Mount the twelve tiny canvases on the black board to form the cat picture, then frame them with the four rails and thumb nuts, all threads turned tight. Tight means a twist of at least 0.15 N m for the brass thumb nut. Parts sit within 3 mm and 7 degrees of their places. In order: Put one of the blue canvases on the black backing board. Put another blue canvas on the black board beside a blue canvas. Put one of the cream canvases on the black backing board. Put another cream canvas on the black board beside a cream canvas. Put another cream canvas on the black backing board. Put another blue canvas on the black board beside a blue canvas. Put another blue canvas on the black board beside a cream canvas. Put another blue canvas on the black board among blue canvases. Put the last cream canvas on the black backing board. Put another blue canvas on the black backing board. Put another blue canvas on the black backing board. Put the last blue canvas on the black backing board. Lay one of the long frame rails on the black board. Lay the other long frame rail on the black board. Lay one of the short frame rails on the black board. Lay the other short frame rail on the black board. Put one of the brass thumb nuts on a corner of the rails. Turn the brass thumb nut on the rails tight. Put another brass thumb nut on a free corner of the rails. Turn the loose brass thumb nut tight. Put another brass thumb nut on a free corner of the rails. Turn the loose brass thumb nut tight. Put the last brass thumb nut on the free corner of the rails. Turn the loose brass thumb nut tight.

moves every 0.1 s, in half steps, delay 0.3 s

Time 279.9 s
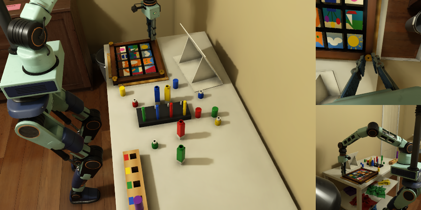C547 R479720584500600500453499588022e404612558

R499500499499404499500
R501500499500386500500
R500500500500382500500
R500500500500382500500e516486482
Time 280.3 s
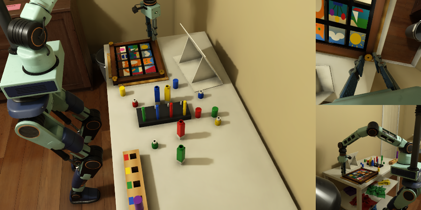C547 R479720584500600500432500573031e405611557

R497500500500384500500
R500500500500384500500
R501500499500384500500
R500500500499382501500
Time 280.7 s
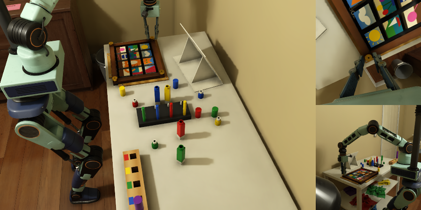C547 R479720584500600500400500492031e409608552

R500500500499382501500
R500500500501382501500
R500498500501382501500
R500500500500384500500
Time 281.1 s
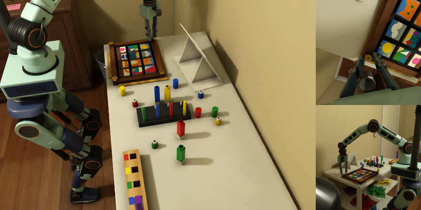C547 R479720584500600499443499418031e413605547

R499500501500382500500
R497500500501384501500e519496479
R500500500501384501500
R500500500500384500500
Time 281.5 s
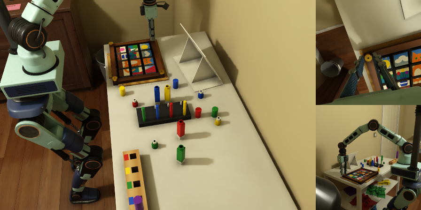C547 R479720584501600500528500404031e418602541

R501500499500382500500
R500500500499382501500
R500502500500384500500
R500500500500384500500
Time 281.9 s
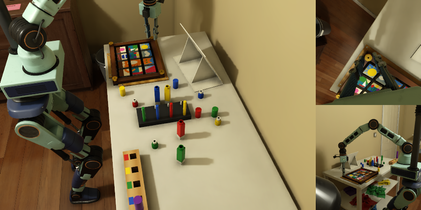C547 R479719584500600500592500462031e423601536

R499498499500384500500
R500500500501382501500
R500502500500384503500
R500500500500384500500
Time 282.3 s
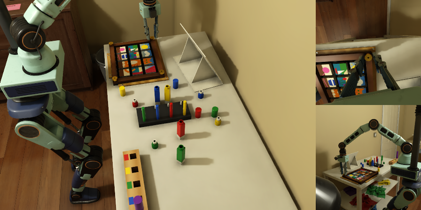C547 R479719584501600500588499548031e428602530

R499500501500384500500
R500500500500384500500
R500500500501382501500
R500500500501382501500
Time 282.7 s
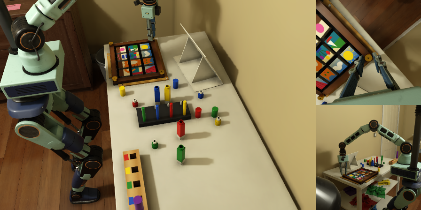C547 R479719584500600500518500598031e433604524

R500500500500390500477
R500500500500426500500
R500500500500466500500
hold
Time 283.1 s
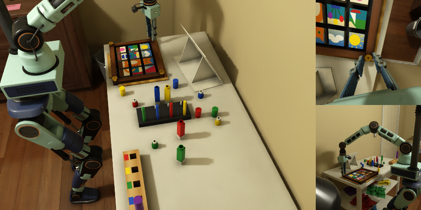C547 R479719584500600500435500576031e438607518

hold
R500502500500550500500
R500502500500600500500e479484525
R500502500500616500500
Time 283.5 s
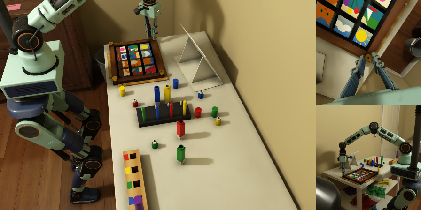C547 R479719584500600500419500558024e440608517

R500502500500616500500
R500502500500616500500
R500502500500618500500
R500502500499618499500
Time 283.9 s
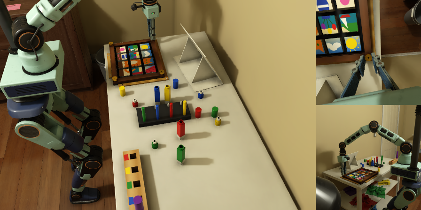C547 R479719584500600500475500597024e437606520

R500502500499618499500
R500502500499618499500
R500502500499616499500
R500502500500618500500
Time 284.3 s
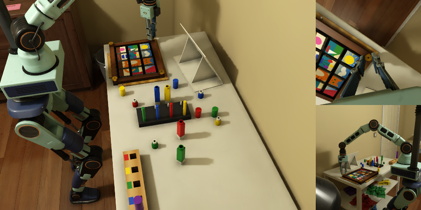C547 R479719584500600501560500580024e432603525

R500502500500618500500
R500502500499618499500
R500502500497616500500
R500502500500618500500
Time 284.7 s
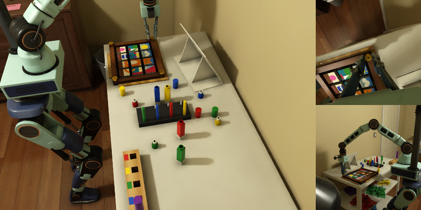C547 R479719584500600501600500503024e427602531

R501502499499618499500e472502532
R501502499499616499500
R501502499499618499500
R501502499499618499500
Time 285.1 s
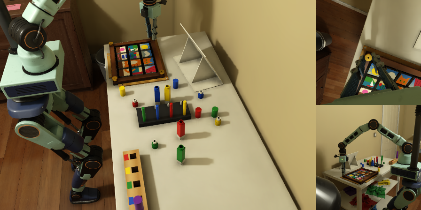C547 R479720584500600500565500424024e422602537

R501502499499618499500
R501502499499618499500
R501500499499618499500
R501500499497616500500
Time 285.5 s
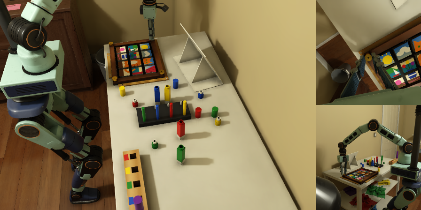C547 R479720584500600500482500402024e417603543

R501500499499616501500e475520529
R500500500500618500500
R500500500499616499500
R500500500497618500500
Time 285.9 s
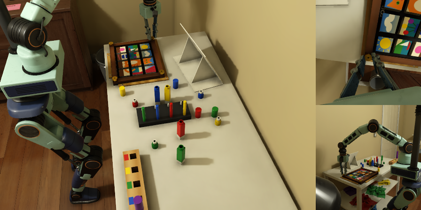C547 R479720584500600500412500453024e412605548

R501500499497616500500
R501500499499618499500
R501500499499610499500
R500500500499576499500
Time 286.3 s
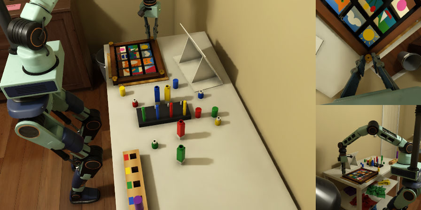C547 R479720584499600500408499539024e407609554

R500500500499532499510
R501500499499508499507
R501500499499488499500
R499500501500444500500
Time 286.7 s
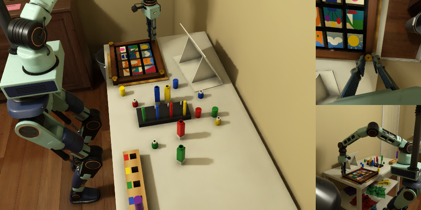C547 R479720584499600500452499588024e404612557

R499500501500404500500
R500500500500386500500e515484483
R500500500500384500500
R500500500500382500500
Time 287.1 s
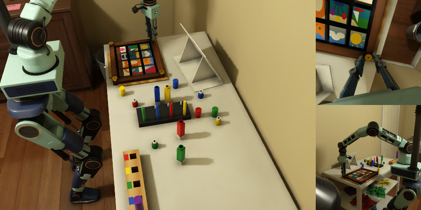C547 R479720584500600500430500571031e405611557

R500500500500384500500
R500500500500384500500
R499500499499382501500
R500500500499382501500
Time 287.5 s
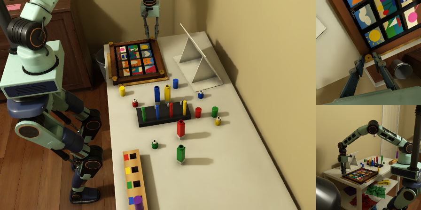C547 R479720584500600500400500491031e408608552

R500500500501384501500
R500500500501384501500
R500500500500384500500e519494479
R500502500500384500500
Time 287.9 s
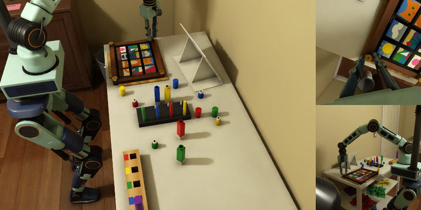C547 R479720584500600499444500417031e413604547

R499500501499382501500
R500498500499382501500
R500500500501382501500
R500500500501384501500
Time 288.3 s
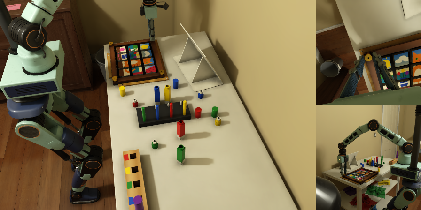C547 R479720584501600500529500404031e418603542

R500500500500382500500
R500502500500382500500
R499502499501382501500
R499500499500382503500e520504478
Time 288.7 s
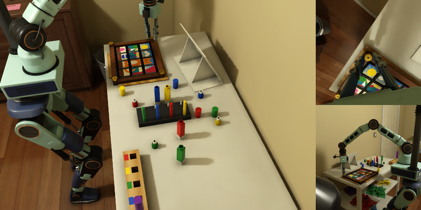C547 R479720584500600500593500463031e423602535

R500500500500384500500
R499500501500382500500
R500500500500384500500
R500500500500384500500
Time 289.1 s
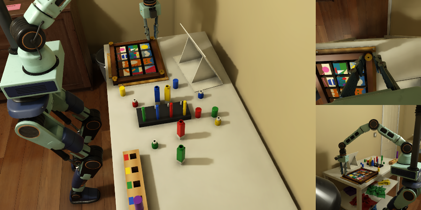C547 R479720584500600500587500549031e428602530

R500502500501382501500
R500502500501384501500
R500500500500384500500
R500500500500384500500
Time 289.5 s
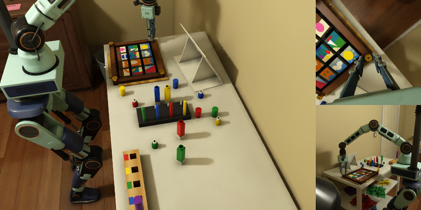C547 R479720584500600500516500599031e433604524

R500500500500390500478
R500500500501426501500
R499500501501468501500
R500500500500490500500
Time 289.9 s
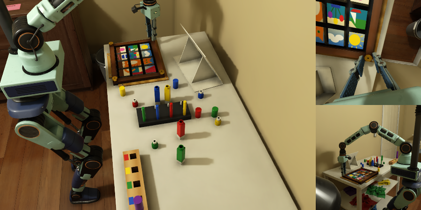C547 R479720584500600500434500575031e438607519

hold
hold
hold
hold
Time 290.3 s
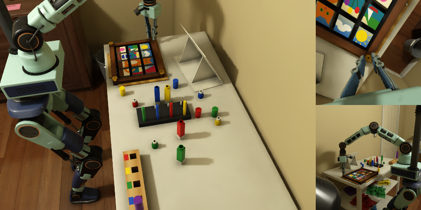C547 R479720584500600500418500557022e440608517

R500500500500548500500
R500500500500594500500
R500502500500608500500
R500502500500610500500
R500502500499612499500
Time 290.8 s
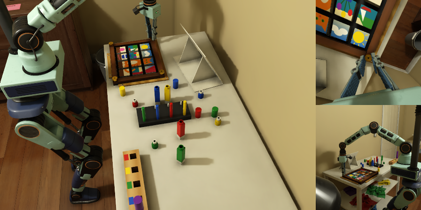C547 R479720584500600500434500575022e439608517

R500502500499612499500
R500502500499612499500
R500502500497610500500
R500502500499610501500
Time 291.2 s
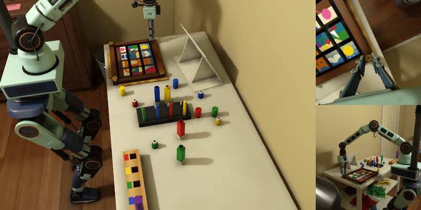C547 R479720584500600501513499599022e435605522

R500500500500612500500
R500500500499612499500
R501500499497610500500
R501500499497612500500
